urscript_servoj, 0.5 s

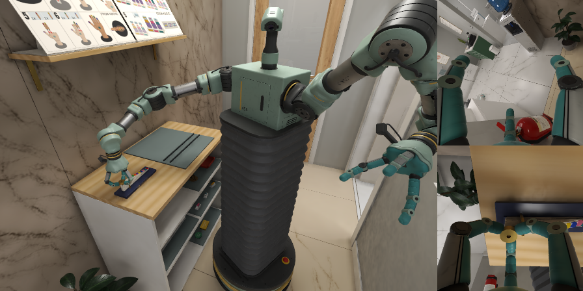R joints 79 32 -103 55 -110 82 0, 612 -310 57, 0 0 -100, -100 0 0, 21, tips 0 -20 132, 15 8 131, -15 10 132. L joints 147 36 85 130 34 131 33, 249 523 392, 90 -13 -41, -26 -92 -30, 142, tips 0 82 147, 71 -41 147, -71 -41 147. Torso joints 498. Base. Camera 761 601 732, -53 -68 -51, -78 62 -1
servoj([1.3729, 0.5583, -1.7905, 0.9528, -1.9286, 1.4296, -0.0063]) # right
rq_move(218) # right
set_thumb([0.000, -0.020, 0.132]) # right
set_index([0.015, 0.008, 0.131]) # right
set_middle([-0.015, 0.010, 0.132]) # right
servoj([2.5610, 0.6251, 1.4882, 2.2637, 0.5997, 2.2882, 0.5756]) # left
rq_move(0) # left
set_thumb([0.000, 0.082, 0.147]) # left
set_index([0.071, -0.041, 0.147]) # left
set_middle([-0.071, -0.041, 0.147]) # left
set_torso([0.498])
set_base([0.000, 0.000, 0.0000])

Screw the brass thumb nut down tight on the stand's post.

servoj([1.3349, 0.5488, -1.6973, 0.9316, -2.0193, 1.4867, 1.1576]) # right
rq_move(245) # right
set_thumb([0.000, -0.012, 0.128]) # right
set_index([0.005, 0.004, 0.125]) # right
set_middle([-0.006, -0.001, 0.124]) # right
servoj([2.5578, 0.6237, 1.4912, 2.2635, 0.6021, 2.2888, 0.5768]) # left
set_base([0.000, 0.000, 0.0005])
